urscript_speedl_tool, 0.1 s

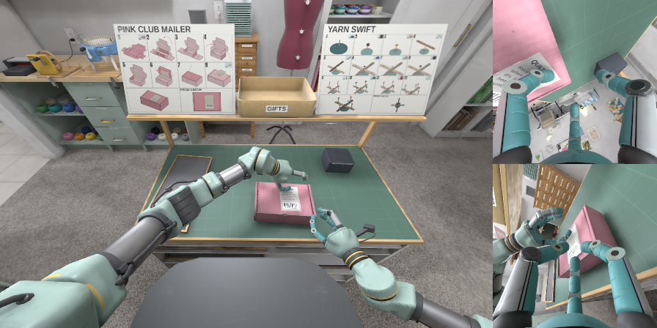R 254 581 309, -24 28 93, -2 96 -29, 21, tips 0 -19 146, 16 9 147, -16 9 147. L 195 590 483, 66 71 25, -24 -12 96, 73, tips 0 45 147, 38 -22 147, -39 -23 147. Base. Head 0 46. Camera 704, 0 72 69, 100 0 0

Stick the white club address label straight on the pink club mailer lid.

speedl(in_tool([0.074, -0.021, -0.032, 0.00, 0.00, 0.00]), a=5) # right
rq_move(217) # right
set_thumb([0.000, 0.000, 0.000]) # right
set_index([0.000, 0.000, 0.000]) # right
set_middle([0.000, 0.000, 0.000]) # right
speedl(in_tool([-0.025, 0.002, -0.025, 0.00, 0.00, 0.00]), a=5) # left
rq_move(100) # left
set_thumb([0.000, 0.000, 0.000]) # left
set_index([0.000, 0.000, 0.000]) # left
set_middle([0.000, 0.000, 0.000]) # left
set_base([0.000, 0.000, 0.00])
set_head([0.00, 0.00])
